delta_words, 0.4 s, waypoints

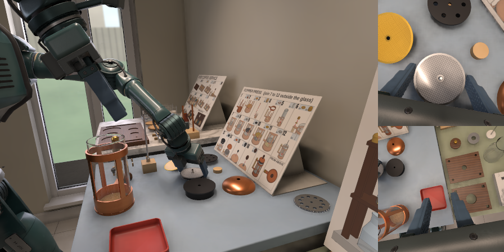R -116 59 371, 42 90 13, 30 0 -96, 34. L -8 344 760, 24 86 45, 88 1 -47, 85. Base. Camera 367, -1 24 97, 100 6 0

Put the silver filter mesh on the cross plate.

R right 0 tipaway 0 close 1 L up 1 ccw 1 open 13 B500500500
